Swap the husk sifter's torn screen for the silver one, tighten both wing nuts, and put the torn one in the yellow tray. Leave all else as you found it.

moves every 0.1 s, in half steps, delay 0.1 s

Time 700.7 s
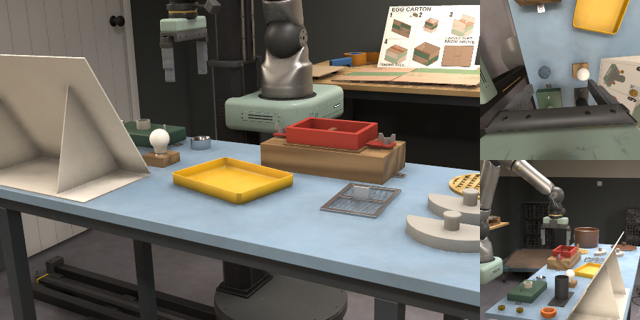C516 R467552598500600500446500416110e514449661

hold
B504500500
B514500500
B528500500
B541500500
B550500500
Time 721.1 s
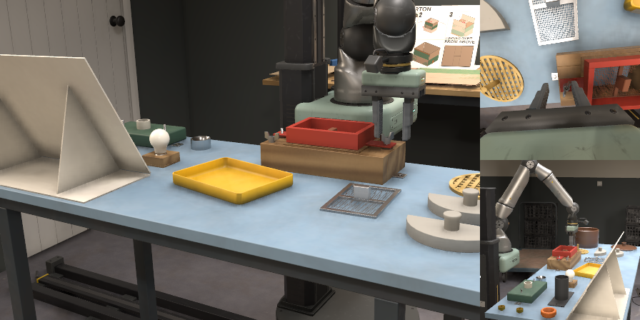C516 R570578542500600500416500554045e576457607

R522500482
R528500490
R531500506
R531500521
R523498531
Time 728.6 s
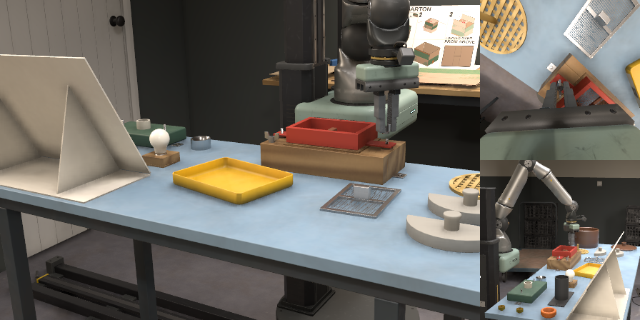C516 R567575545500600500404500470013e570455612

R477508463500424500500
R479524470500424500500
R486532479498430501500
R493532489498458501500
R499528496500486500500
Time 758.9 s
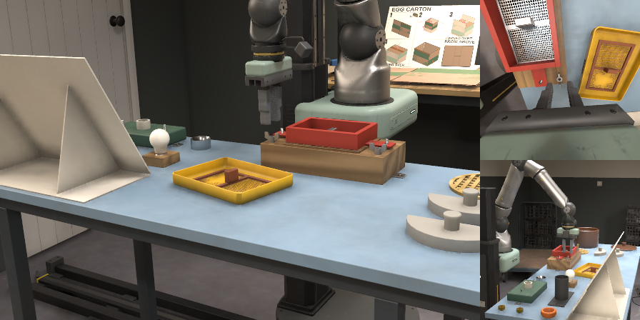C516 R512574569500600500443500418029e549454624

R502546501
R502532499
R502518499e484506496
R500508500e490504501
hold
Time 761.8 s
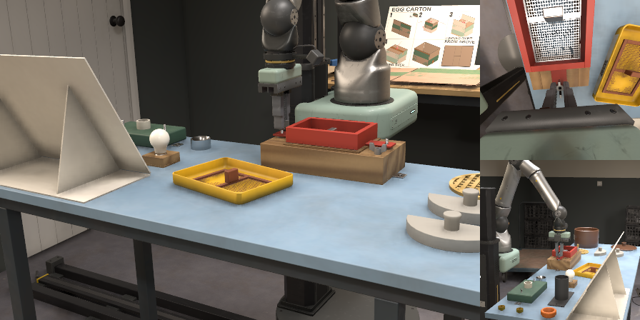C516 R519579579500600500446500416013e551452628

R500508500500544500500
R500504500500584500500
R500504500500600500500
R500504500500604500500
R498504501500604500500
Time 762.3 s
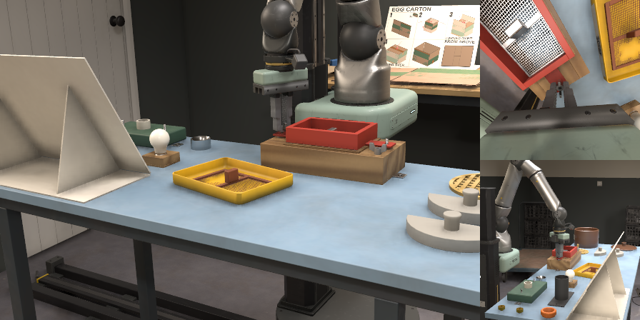C516 R519580579500600500407500462013e553452626

R498504501500604500500
R498504501500604500500
R498504501500598500500
R498500501500562500500
R498498501
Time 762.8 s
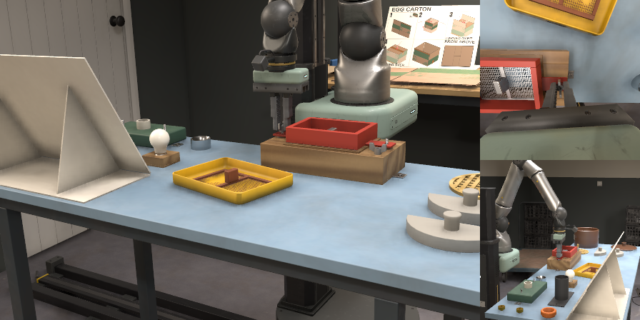C516 R519580579500600500414500550013e557452622

hold
hold
R498496501500500500531
hold
hold
hold
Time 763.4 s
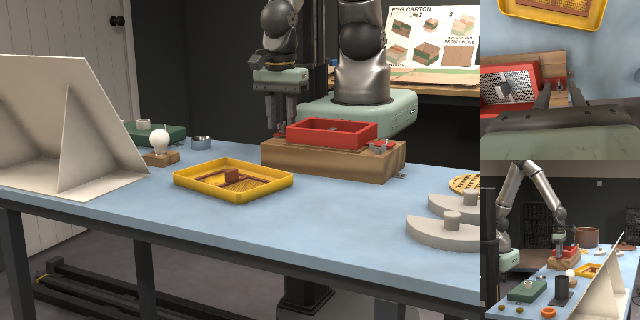C516 R518580579500600500416500554044e558452623

R498498501
R495490504
R485488500
R473492491
R466498491
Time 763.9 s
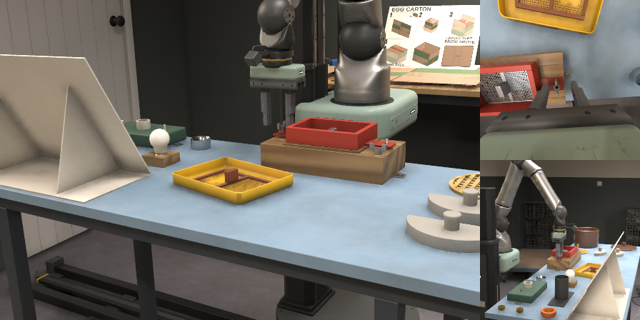C516 R516578579500600500415500553044e558452623

R466500497e478508494
R473500507
R476500519
R486502526
R501502533
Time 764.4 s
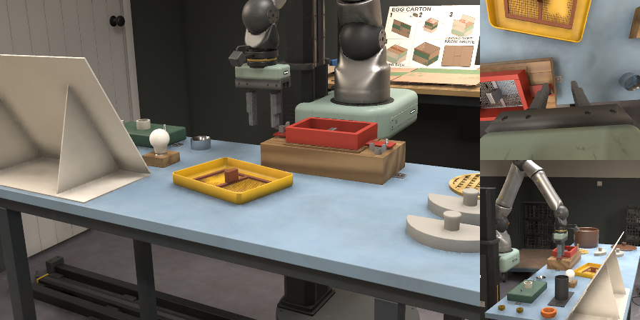C516 R509578580500600500416500554044e554453622

R513500534
R522500529
R529500521
R531500506
R528500495
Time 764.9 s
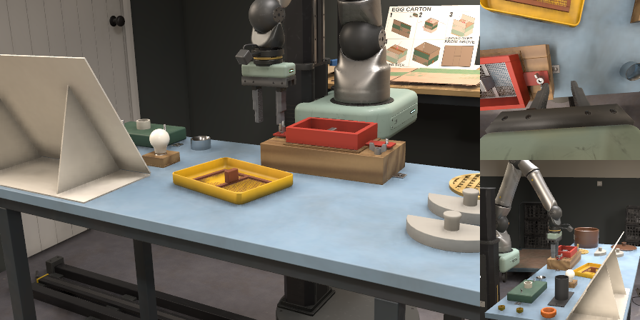C516 R513578587500600500416500554044e556451627

R522500482
R515500473
R501500466
R488500464
R476500467
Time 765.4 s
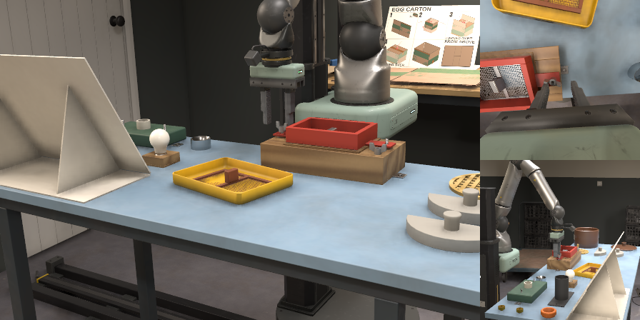C516 R517578581500600500415500553044e558451625

R471500477
R471500493
R472500505
R476500517
R485500529
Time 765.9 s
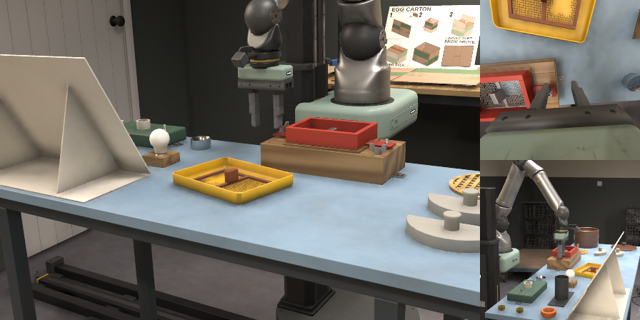C516 R510578578500600500415500553044e554453622

R501500535
R513500534
R521500532
R527500522
R531500506
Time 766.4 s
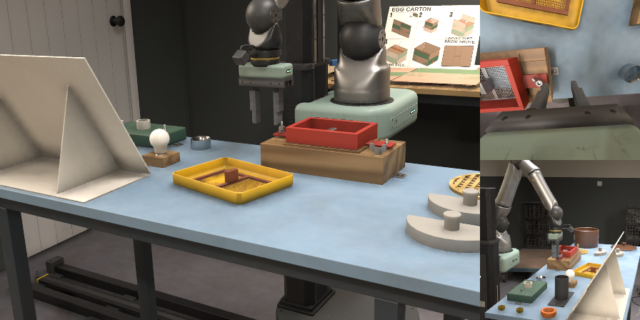C516 R512578587500600500416500554044e556452626

R529502492
R522502482
R513500474
R501500466
R489500466
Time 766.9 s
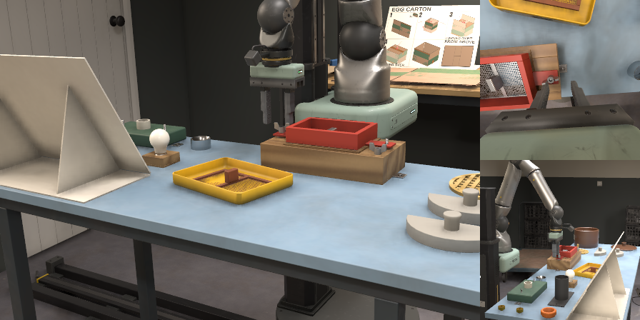C516 R517578583500600500416500554044e558451626

R476500467
R470500475
R471500491
R473500507
R476500519
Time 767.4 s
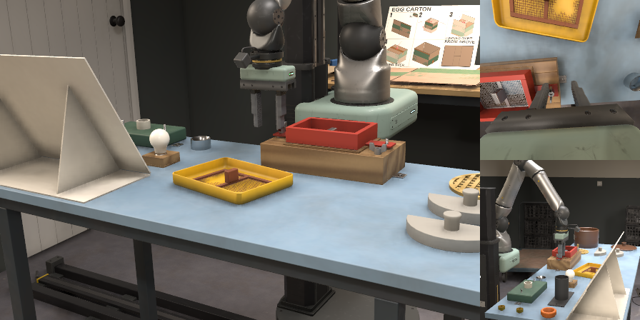C516 R511578578500600500415500553045e555453621

R485500527
R499500534
R513500534
R521500532
R529500523502500499500
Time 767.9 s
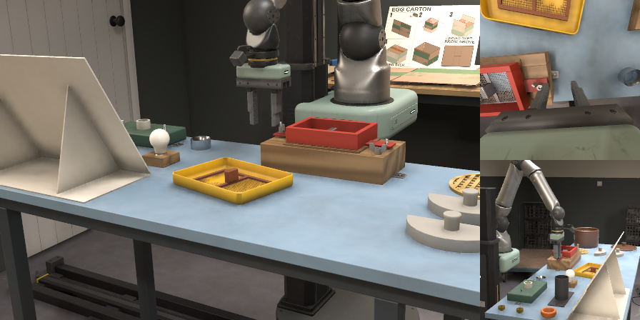C516 R510578585500600499416500554044e555452625

R531500508
R527502493
R522502482
R515502473
R503500466
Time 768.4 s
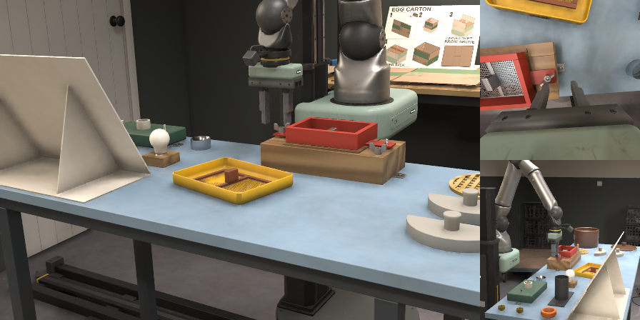C516 R517578585500600500416500554044e558451626

R489500466e485508483
R476500467e479510485
R469500479
R469500492
R472500505
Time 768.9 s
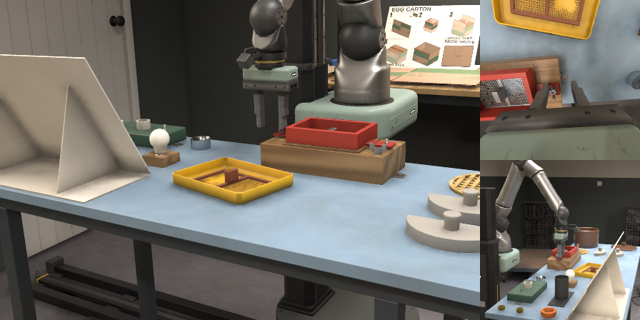C516 R512578578500600500416500554044e555453622

R478500518
R487500528
R499500534
R511500532
R521500532
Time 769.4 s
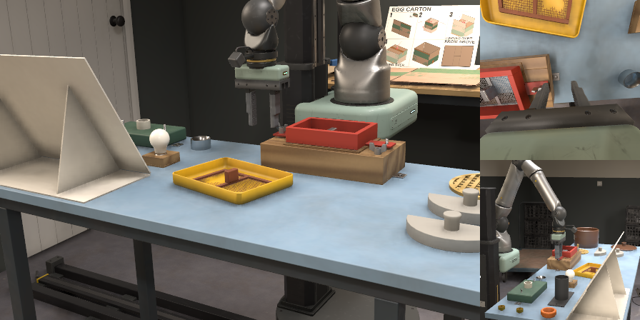C516 R509578583500600500416500554044e553453624

R529500523
R531500506
R529502492
R524502483
R515502479499476498500
